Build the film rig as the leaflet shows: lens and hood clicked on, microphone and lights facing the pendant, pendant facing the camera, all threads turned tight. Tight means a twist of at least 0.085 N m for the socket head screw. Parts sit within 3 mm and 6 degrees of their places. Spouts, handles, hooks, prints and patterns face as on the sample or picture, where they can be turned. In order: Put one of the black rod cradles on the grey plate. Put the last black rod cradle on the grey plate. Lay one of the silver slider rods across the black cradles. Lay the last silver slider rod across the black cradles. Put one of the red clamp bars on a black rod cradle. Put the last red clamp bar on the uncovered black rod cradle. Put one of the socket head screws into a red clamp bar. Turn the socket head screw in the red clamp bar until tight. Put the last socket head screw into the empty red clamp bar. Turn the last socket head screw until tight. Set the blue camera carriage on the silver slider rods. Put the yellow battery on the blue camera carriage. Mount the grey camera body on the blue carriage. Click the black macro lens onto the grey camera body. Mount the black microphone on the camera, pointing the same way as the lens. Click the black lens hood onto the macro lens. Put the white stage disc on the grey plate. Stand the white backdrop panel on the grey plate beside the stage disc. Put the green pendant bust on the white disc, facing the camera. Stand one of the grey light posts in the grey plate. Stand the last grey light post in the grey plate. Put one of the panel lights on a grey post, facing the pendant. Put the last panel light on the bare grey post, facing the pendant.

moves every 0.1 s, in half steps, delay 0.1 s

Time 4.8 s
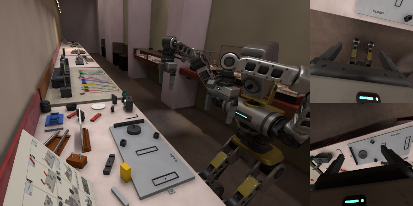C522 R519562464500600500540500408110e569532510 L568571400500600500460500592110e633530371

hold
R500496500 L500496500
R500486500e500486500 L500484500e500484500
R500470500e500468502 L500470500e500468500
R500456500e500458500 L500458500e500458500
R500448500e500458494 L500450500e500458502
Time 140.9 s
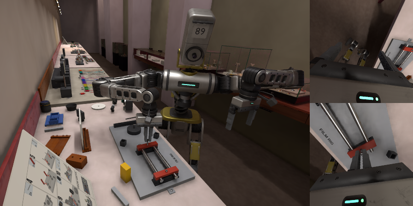C522 R499615412500600495402499481009e438567451 L594583402500600500409500459110e658536434

R498514500
R498512500
R500508500
hold
hold
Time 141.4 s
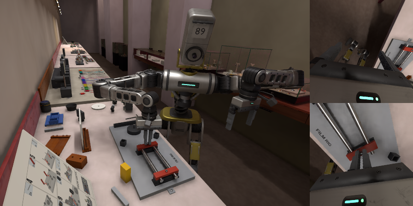C522 R499618412500600495402499481009e438568451 L594584402500600500409500459110e658536434

hold
R500498500500500500511
hold
R500496502506494500500
R500496502510480500500
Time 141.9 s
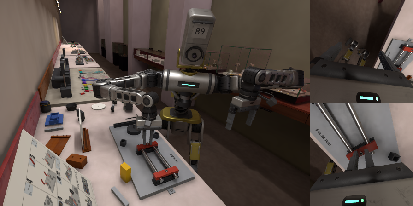C522 R499618412500600497402499479020e438568451 L594583402500600500409500459110e658536434

R500498502508446500500
R498500502504414502500
R500500500500398500500
R500500500500396500500e502492498
R500500500500396500500
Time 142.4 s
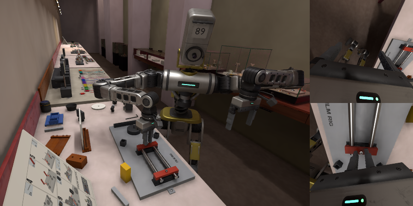C522 R499618412500600500442500418020e438567450 L594583402500600500409500459110e658536434

R500500500500394500500
R500500500500394500500
R500500500500394500500
R500500500500394500500
R500500500500394500500
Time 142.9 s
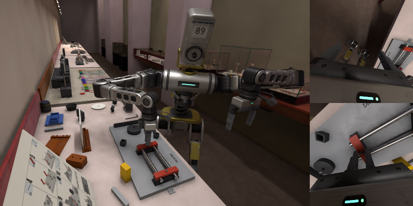C522 R499618412500600500536500407020e438567450 L594583402500600500409500459110e658536434

R500500500500394500500e496492502
R500500500500396500500
R500498500500396500500
R500498500500394500500
R500500500500394500500
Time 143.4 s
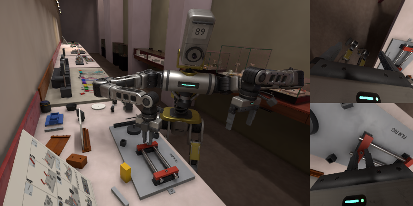C522 R499618412500600500597500478020e438566450 L594583402500600500409500459110e658536435

R500500500500394500500
R500500500500394500500
R500500500500398500500e502490498
R500502500500418500500
R500502498500440500500
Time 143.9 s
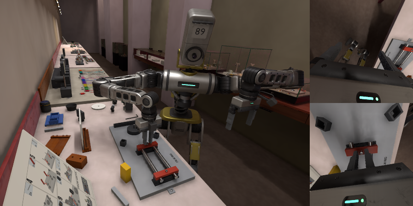C522 R499618412500600500577500564020e438565450 L594583402500600500409500459110e658536434

R498502500500466502500
hold
hold
hold
R500500500500516500481
